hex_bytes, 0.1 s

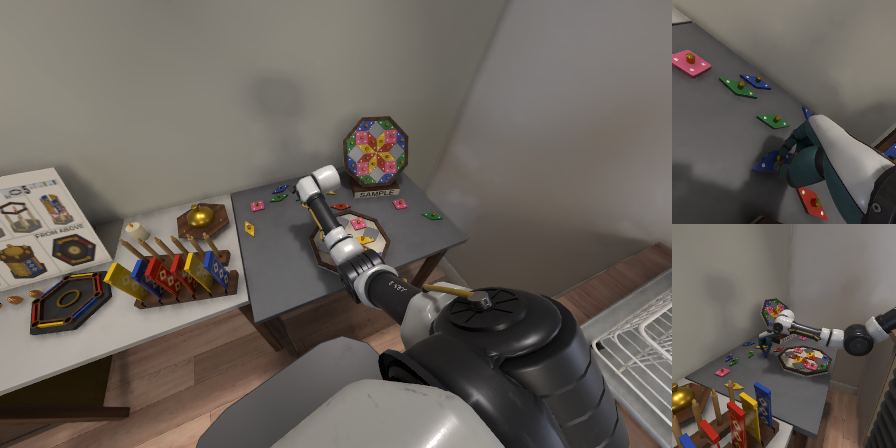R -67 617 631, -1 100 3, -31 -3 95, 1, tips 14 35 124, 16 58 125, 6 43 70, -10 40 62, -21 39 56. Base. Camera 1433, 2 76 64, 100 -2 0

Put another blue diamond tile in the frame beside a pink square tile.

80B7E678D8048047C8FF28008008008008008008008017EB8017FF7ED800800800800800800
